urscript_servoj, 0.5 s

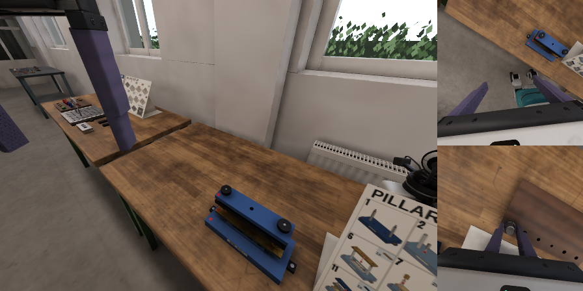R joints 111 80 -122 95 -88 78 34, 408 -496 57, 0 0 -100, -36 -93 0, 34. L joints 158 36 -115 98 144 -104 56, 328 178 429, 0 0 -100, 0 -100 0, 128. Torso joints 399. Base. Camera 159 -2 528, 84 -2 -55, -2 -100 0
servoj([1.9298, 1.4025, -2.1326, 1.6586, -1.5307, 1.3616, 0.6008]) # right
rq_move(188) # right
servoj([2.7503, 0.6345, -1.9985, 1.7054, 2.5089, -1.8098, 0.9785]) # left
rq_move(0) # left
set_torso([0.399])
set_base([0.000, 0.000, 0.0000])

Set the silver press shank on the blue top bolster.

servoj([1.9471, 1.4079, -2.1172, 1.6641, -1.5288, 1.3926, 0.6017]) # right
rq_move(255) # right
servoj([2.7510, 0.6362, -1.9984, 1.7067, 2.5090, -1.8102, 0.9787]) # left
set_base([0.000, 0.000, 0.0001])
